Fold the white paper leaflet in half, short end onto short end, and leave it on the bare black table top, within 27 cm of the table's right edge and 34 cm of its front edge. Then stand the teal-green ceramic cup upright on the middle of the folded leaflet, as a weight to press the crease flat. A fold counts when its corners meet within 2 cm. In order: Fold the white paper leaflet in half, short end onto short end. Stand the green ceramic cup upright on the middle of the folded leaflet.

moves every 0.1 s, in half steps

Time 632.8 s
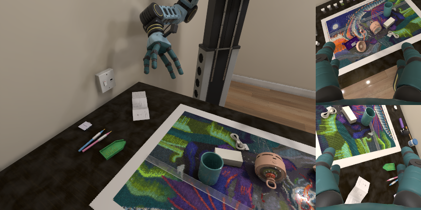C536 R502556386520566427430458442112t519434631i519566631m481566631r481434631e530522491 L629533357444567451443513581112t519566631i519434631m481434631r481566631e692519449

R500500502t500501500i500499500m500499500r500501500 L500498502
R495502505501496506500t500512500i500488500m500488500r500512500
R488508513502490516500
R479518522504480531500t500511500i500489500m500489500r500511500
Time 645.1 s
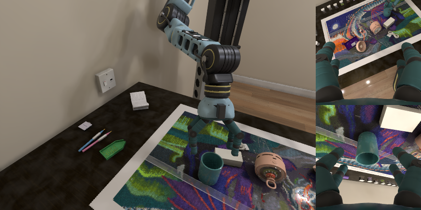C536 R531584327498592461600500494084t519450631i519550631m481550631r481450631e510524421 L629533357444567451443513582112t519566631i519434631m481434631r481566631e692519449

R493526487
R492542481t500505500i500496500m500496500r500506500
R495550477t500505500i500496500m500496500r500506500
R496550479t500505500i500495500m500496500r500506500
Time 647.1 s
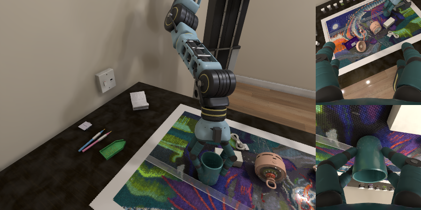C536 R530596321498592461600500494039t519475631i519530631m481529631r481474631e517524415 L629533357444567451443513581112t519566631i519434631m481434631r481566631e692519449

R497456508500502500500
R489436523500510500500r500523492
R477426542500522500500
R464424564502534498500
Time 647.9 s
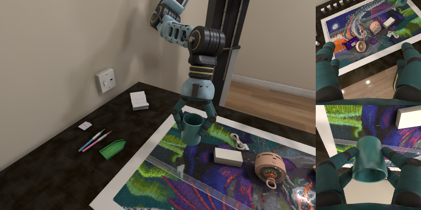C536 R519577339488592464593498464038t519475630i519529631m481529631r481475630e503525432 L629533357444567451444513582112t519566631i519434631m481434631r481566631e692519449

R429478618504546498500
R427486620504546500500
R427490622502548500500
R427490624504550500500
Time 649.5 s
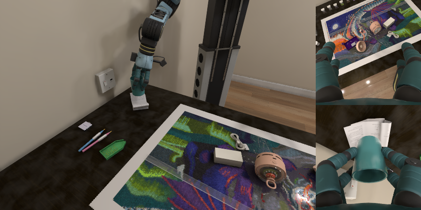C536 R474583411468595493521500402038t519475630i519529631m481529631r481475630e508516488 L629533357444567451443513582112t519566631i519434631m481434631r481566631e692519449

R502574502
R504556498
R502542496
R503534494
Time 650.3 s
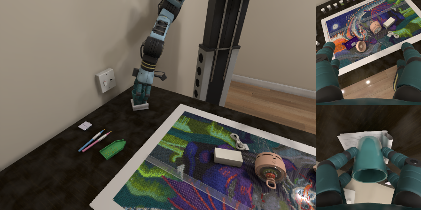C536 R475597409468595493520500402038t519475630i519529631m481528631r481475630e510520484 L629533357444567451443513581112t519566631i519434631m481434631r481566631e692519449

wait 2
Rt499510497i501484496m501485496r501515495
R500498502t500502499i500496499m500496499r500504499
Rt500498500i500502500m500502500r500498500
R500496502t500497500i500503500m500503500r500497500
R504488502t500493500i500506500m500506500r500493500
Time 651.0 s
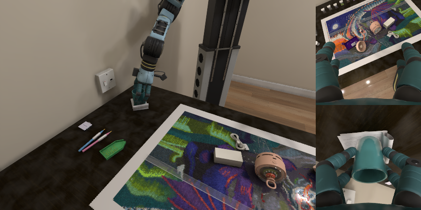C536 R475596409468595493520500402044t519472630i519532631m481531631r481472630e510520484 L629533357444567451443513581112t519566631i519434631m481434631r481566631e692519449

R508476503t500479500i500519500m500519500r500479500
R516454504i500517500m500516500r500480500
R524432505t499488500i500510500m500510500r500487500
R529410508i500502500
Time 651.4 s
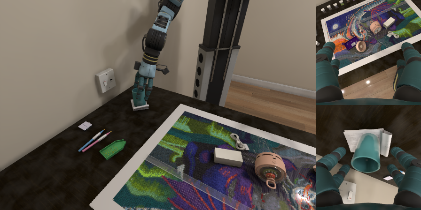C536 R478588410468595493520500402078t519453631i519547631m481546631r481454631e510519486 L629533357444567451443513582112t519566631i519434631m481434631r481566631e692519449

R531396508t500501500
R529390508
R527396507i500499500
R519414506
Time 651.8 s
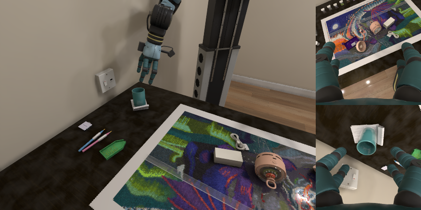C536 R483570411468595493520499402076t519454631i519547631m481546631r481454631e510515490 L629533357444567451443513582112t519566631i519434631m481434631r481566631e692519449

R513438506
R508464503
hold
hold
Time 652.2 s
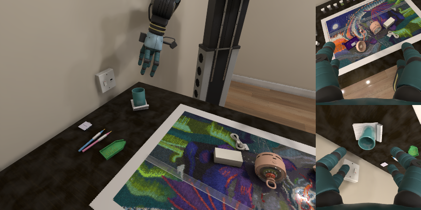C536 R484564411468595493520500402076t519454631i519546631m481546631r481454631e509514491 L629533357444567451443513582112t519566631i519434631m481434631r481566631e692519449

R500498502
hold
hold
hold
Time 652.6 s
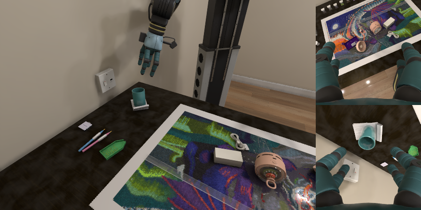C536 R484564411468595493520500402076t519454631i519546631m481546631r481454631e509514491 L629533357444567451443513581112t519566631i519434631m481434631r481566631e692519449

hold
hold
hold
hold
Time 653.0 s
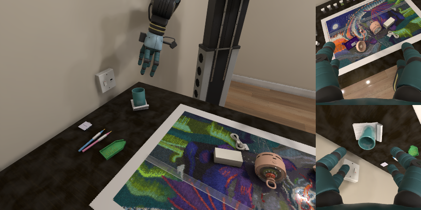C536 R484564411468595493520500402076t519454631i519546631m481546631r481454631e509514491 L629533357444567451443513581112t519566631i519434631m481434631r481566631e692519449

done
